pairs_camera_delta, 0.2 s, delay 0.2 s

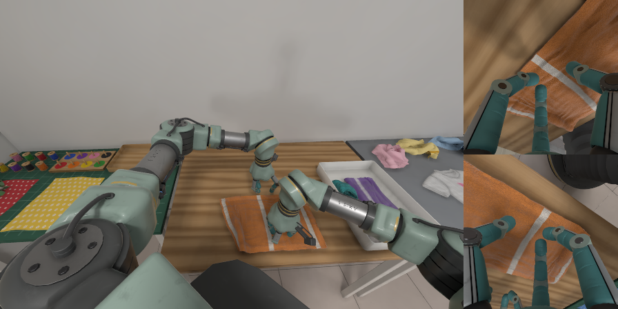R 149 267 582, -6 77 63, -100 0 -8, 31, tips 0 -47 146, 10 6 147, -10 6 147. L 120 142 734, 4 77 64, 97 12 -21, 31, tips 0 47 146, 10 -6 147, -10 -6 146. Base. Head 37 39. Camera 1440, 0 -77 -63

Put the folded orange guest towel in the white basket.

R: position x=+29 y=+11 z=+12 rotation rx=-0.1 ry=+1.1 rz=-2.2 grip=-1 thumb thumb_x=+0 thumb_y=+0 thumb_z=+0 index index_x=+0 index_y=+0 index_z=+0 middle middle_x=+0 middle_y=+0 middle_z=+0 | L: position x=+40 y=+12 z=+13 rotation rx=-0.8 ry=-12.6 rz=-7.8 grip=+1 thumb thumb_x=+0 thumb_y=+1 thumb_z=+0 index index_x=+1 index_y=-1 index_z=+1 middle middle_x=+0 middle_y=+0 middle_z=+0 | base forward=+0 left=+0 turn_left=+0.0 | head pan=-0.1 tilt=+0.0
